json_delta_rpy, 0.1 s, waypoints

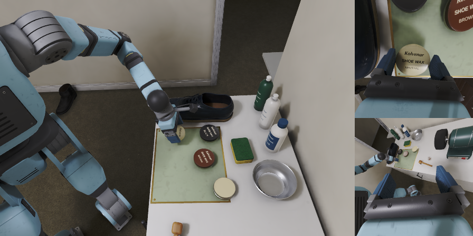R 564 -48 422, 13 88 -47, 89 -31 -34, 94. L 303 505 56, 24 19 -95, 61 -79 0, 78. Camera 718 160 781, -49 42 -77, 70 71 -6

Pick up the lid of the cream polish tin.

{"right": {"position": {"x": 0.8, "y": 0.1, "z": -0.5}}, "left": {"position": {"x": 127.2, "y": -13.2, "z": 20.0}, "rotation": {"roll": -0.4, "pitch": 0.9, "yaw": -16.0}, "grip": 0.70}}
